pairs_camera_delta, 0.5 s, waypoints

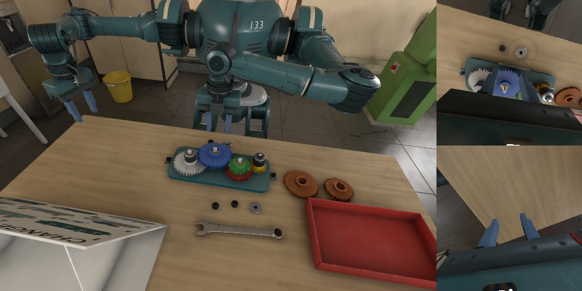R -398 -98 635, -3 72 70, -40 63 -66, 46. L 0 -53 637, -3 72 69, 99 13 -10, 44. Base. Camera 502, 3 -72 -69

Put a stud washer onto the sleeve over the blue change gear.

R: position x=+0 y=+0 z=+0 | L: position x=+30 y=+20 z=+58 rotation rx=+0.5 ry=+0.1 rz=-0.9 | base forward=-1 left=+0 turn_left=+0.0
